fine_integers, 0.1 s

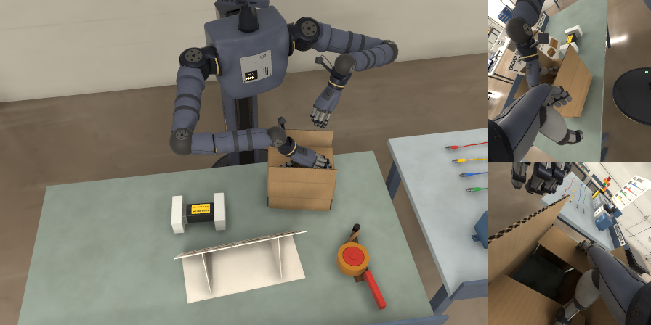R 487 37 959, 2 3 -100, 42 91 3, 96, tips 15 -36 107, 21 129 108, 4 132 108, -12 130 105, -30 124 84. L 343 177 1050, -6 16 -99, -38 91 17, 65, tips 15 -7 124, 21 -87 125, 4 -87 125, -12 -88 122, -27 -89 109. Base. Camera 1351 -487 2273, -59 20 -79, 37 93 -4
48706,3746,95862,6709,30543,481,9600,1479,-3622,10656,2105,12874,10782,407,13196,10768,-1226,12979,10495,-3046,12443,8417,34346,17743,105001,6130,-30369,-2635,6475,1507,-694,12447,2147,-8668,12501,364,-8671,12543,-1247,-8755,12154,-2739,-8944,10879,0,0,0

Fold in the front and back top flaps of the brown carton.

48678,3301,94850,7139,30590,-95,9600,1682,-3370,10855,2049,12646,10930,314,12100,11365,-1222,12971,10498,-2995,12383,8434,37026,16771,105357,5801,-30450,-2637,6477,1468,-683,12453,2145,-8672,12499,421,-8765,12609,-1244,-8722,12160,-2740,-8931,10883,1,1,3
